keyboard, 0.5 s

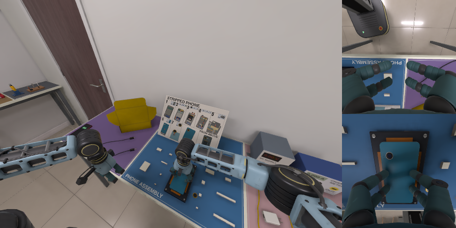R 58 611 284, 0 100 1, 90 0 -43, 42, tips 19 -28 130, 19 29 130, -19 29 130, -19 -28 130. L -262 517 240, 0 100 1, -90 0 43, 24, tips 18 20 109, 19 -20 109, -19 -20 109, -19 20 109. Base. Camera 649, 0 60 80, 100 0 0

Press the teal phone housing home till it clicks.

R> d1 r27 w2 x17 thumb 0 8 -1 index 0 -10 -2 middle 0 -10 -2 ring 0 12 -2 L> f1 w2
